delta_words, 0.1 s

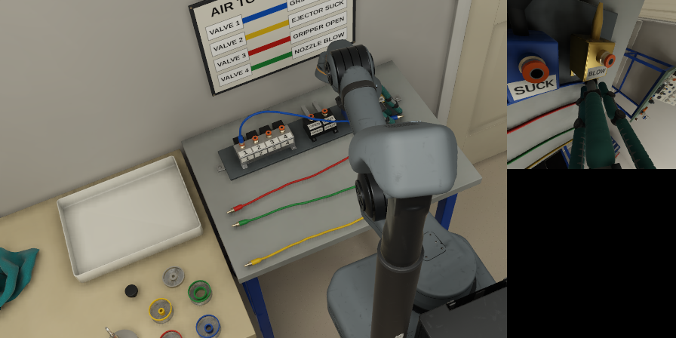R 218 1376 1130, 55 82 13, 22 -29 93, 27. Base. Camera 1403, -10 81 57, 99 13 0

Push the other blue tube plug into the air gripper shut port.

R left 5 up 8 near 3 tipnear 1 cw 1 tipright 1 close 1 B500500500
